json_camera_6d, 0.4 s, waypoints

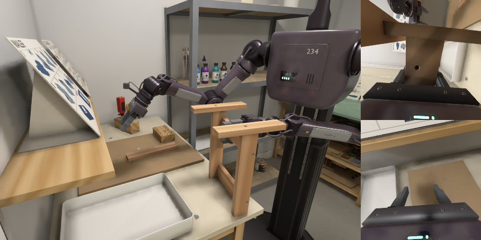R -244 22 866, -63 78 7, -31 -34 89, 66. L 165 46 752, -97 9 -23, 0 93 36, 59. Base. Camera 574, -1 -93 -36
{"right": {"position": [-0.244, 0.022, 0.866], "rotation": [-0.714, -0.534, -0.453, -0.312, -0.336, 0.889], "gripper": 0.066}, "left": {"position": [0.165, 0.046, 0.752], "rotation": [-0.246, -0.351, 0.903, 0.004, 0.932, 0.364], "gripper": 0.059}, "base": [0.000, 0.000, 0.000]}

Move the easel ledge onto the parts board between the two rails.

{"right": {"position": [-0.244, 0.022, 0.866], "rotation": [-0.714, -0.534, -0.453, -0.313, -0.336, 0.889], "gripper": 0.066}, "left": {"position": [0.160, 0.045, 0.755], "rotation": [-0.247, -0.352, 0.903, -0.005, 0.932, 0.362], "gripper": 0.049}, "base": [-0.003, 0.005, 0.000]}
